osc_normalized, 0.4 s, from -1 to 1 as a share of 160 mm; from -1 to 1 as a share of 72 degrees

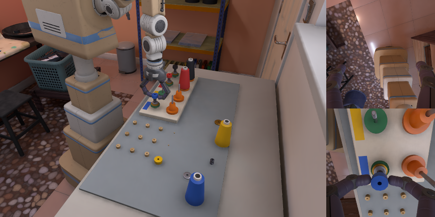R -60 -530 937, 0 0 -100, 15 -99 0, 26, tips 0 -24 130, 0 19 131. L 454 134 1057, 0 0 -100, 0 -100 0, 126, tips 0 75 146, 0 -74 147. Base. Camera -696 -1009 1480, 66 45 -60, 57 -82 0

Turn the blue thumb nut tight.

[0.003, 0.007, 0.004, 0.000, 0.001, 0.648, 0.44, 0.000, 0.003, 0.000, 0.000, 0.024, 0.001, 0.000, 0.000, 0.000, 0.000, 0.000, 0.000, -1.00, 0.000, 0.000, 0.000, 0.000, 0.000, 0.000, 0.000, 0.000, 0.000]
